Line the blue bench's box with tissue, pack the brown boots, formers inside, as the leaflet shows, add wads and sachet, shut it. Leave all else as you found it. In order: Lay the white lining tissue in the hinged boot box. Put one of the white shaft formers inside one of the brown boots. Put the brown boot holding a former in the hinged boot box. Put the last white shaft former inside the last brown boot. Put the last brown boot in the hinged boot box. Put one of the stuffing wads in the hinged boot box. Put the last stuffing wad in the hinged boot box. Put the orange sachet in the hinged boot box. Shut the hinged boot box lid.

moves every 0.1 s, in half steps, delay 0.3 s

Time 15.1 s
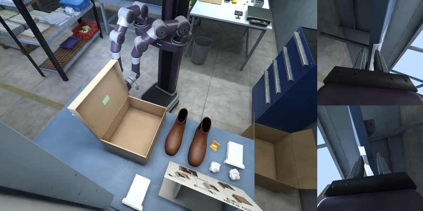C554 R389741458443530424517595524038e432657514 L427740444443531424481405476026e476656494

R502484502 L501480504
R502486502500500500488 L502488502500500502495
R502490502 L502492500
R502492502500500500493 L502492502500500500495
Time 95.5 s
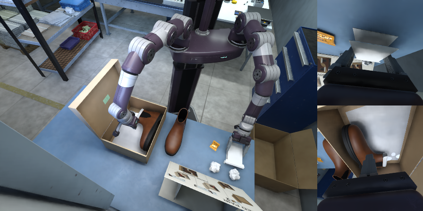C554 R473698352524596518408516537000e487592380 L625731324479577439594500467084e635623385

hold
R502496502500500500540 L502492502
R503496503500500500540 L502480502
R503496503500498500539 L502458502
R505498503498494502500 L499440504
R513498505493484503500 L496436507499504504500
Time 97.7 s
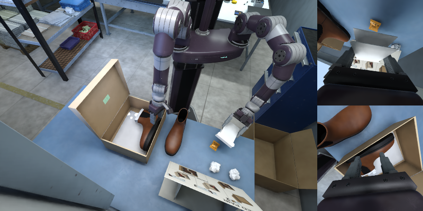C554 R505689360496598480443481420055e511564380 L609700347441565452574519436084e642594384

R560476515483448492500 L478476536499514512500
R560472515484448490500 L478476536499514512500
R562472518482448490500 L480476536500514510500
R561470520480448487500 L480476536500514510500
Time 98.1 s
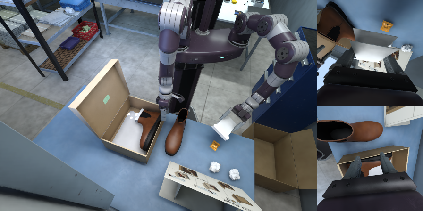C554 R518684362508594467477470407055e514561382 L605695355431560459565525428084e643592385

R561468522481448485500 L480478536502512511500
R559466521481450485500 L480478536501512513500
R559468521481450485500 L482478537499514512500
R559468521479450485500 L482478535500514510500
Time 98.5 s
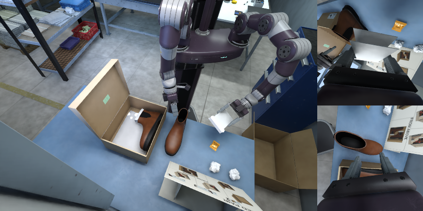C554 R531678366529588461512457411055e513558385 L600690362423555466555530422084e644590386

R559468519477450485500 L482478535502512511500
R559470519477452485500 L482476537501512513500
R559472519477452485500 L482476537499514512500
R557476521475450484500 L482476537499514512500
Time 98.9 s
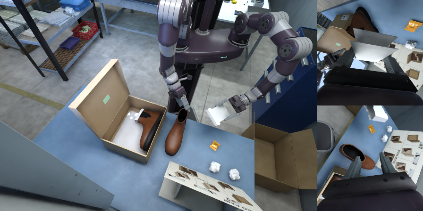C554 R543672369549579462535443426055e513557386 L596686369417549473546534418084e645590386

R555480520475452484500 L482476535500514510500
R551484521477456485500 L484476533500512510500
R543486520480460487500 L487478530502510511500
R528490514487474493500 L493486521501508506500
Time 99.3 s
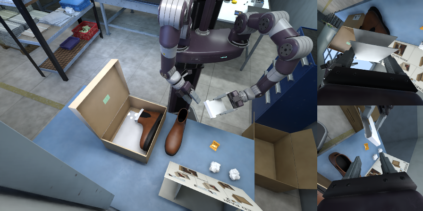C554 R556666373569566471551427454055e514558385 L592682377411542482535537414084e645589386

R514496509493486496500 L497492512
L499496506500502502500
hold
L500498502
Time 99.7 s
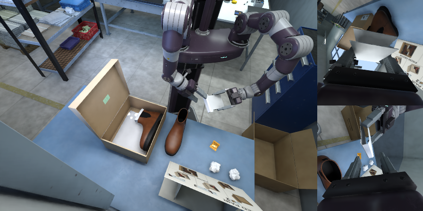C554 R564663376579558481554419477055e516561382 L590678382408537488527539412084e644588386

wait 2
R502500502
R504504501
R510512500
R518518500498500500500
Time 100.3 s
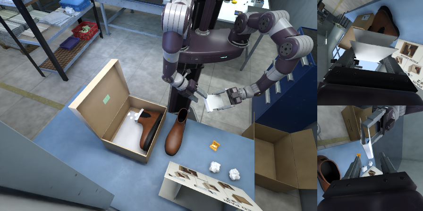C554 R564664376580557482554418478055e516562382 L590678382408537489526540412084e644588386

R528524496
R532526495
R534522495
R529518496
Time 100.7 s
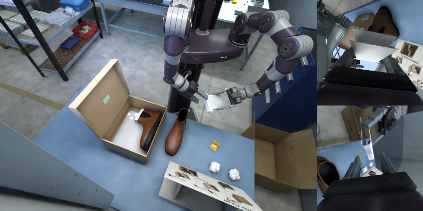C554 R567666376580557482553418479055e518565380 L590678382408537489526540412084e644588386

R519512498
R510506500
hold
hold
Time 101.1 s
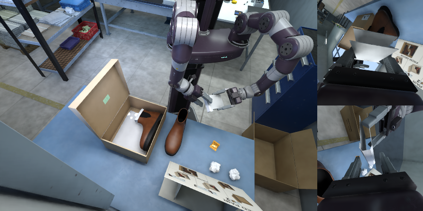C554 R574672374580557482553418479055e527571376 L590678382408537489526540412084e644588386

hold
R500498502500502500497
R500498502500502500496
R500498502500500500497
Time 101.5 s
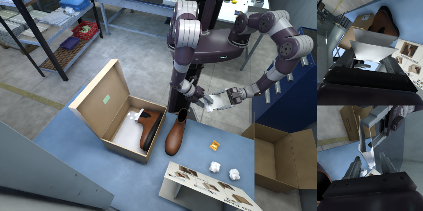C554 R575673374580557482553418479055e528571376 L590678382408537489526540412084e644588386

hold
R502500502500500500497
hold
R500498502498500500497
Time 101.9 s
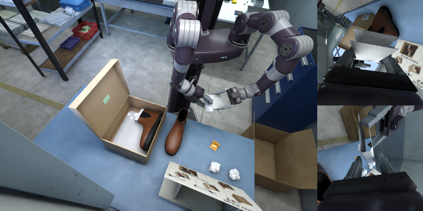C554 R575673374580557481553418478049e527571376 L590678382408537489526540412084e644588386

hold
R500498502500500500497
hold
R499498504500500500497
